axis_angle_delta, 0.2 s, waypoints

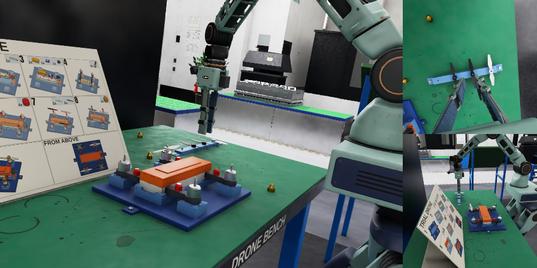R 528 -141 72, -1 2 -100, 3 -100 -2, 26. Base. Camera -10 855 287, 47 -86 -21, -85 -50 13

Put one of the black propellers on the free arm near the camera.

position: 0.2 -0.9 -1.4; rotation: -0.25 -0.06 -0.97 2.4
base: 0.0 0.0 -0.1
